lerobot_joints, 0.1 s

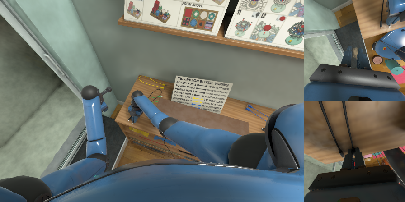R joints -25 30 47 20 -88 -120, 476 56 18, -31 23 -92, -60 -80 0, 10. L joints 0 11 109 -2 -109 120, 518 225 183, 19 4 -98, -84 -52 -18, 21. Torso joints 742. Base. Camera 98 -12 873, 52 -9 -85, -17 -99 0
{"right_j1.pos": -25.3, "right_j2.pos": 29.9, "right_j3.pos": 47.3, "right_j4.pos": 20.0, "right_j5.pos": -88.4, "right_j6.pos": -120.2, "right_grip.pos": 11, "left_j1.pos": 0.1, "left_j2.pos": 10.5, "left_j3.pos": 109.4, "left_j4.pos": -2.1, "left_j5.pos": -109.2, "left_j6.pos": 120.2, "left_grip.pos": 22, "t1.pos": 741.8, "forward.pos": 0.0, "left.pos": 0.0, "turn_left.pos": 0.0}

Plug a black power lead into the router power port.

{"right_j1.pos": -25.3, "right_j2.pos": 30.0, "right_j3.pos": 47.3, "right_j4.pos": 20.0, "right_j5.pos": -88.4, "right_j6.pos": -120.2, "right_grip.pos": 0, "left_j1.pos": 0.2, "left_j2.pos": 10.5, "left_j3.pos": 109.4, "left_j4.pos": -2.1, "left_j5.pos": -109.2, "left_j6.pos": 120.2, "left_grip.pos": 22, "t1.pos": 741.8, "forward.pos": 0.0, "left.pos": -0.1, "turn_left.pos": 0.0}
